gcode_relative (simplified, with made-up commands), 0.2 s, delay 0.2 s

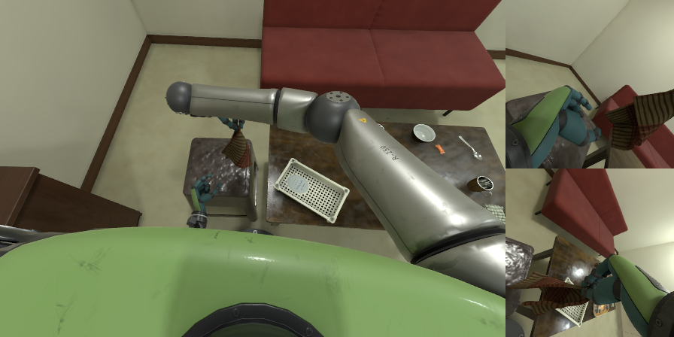R 488 105 387, -16 -39 -91, 92 -40 1, 0, tips 15 36 125, 24 49 125, 5 49 126, -10 43 56, -22 42 51. L 360 197 173, 83 -55 -11, -56 -83 0, 26, tips 15 -18 124, 15 -75 126, 6 -44 74, -10 -40 66, -22 -39 60. Camera 108 7 927, 39 5 -92, 12 -99 0

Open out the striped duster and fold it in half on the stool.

T2 G91 G1 X0.0 Y0.0 Z0.0 A0.0 B0.0 C0.0 S26.4
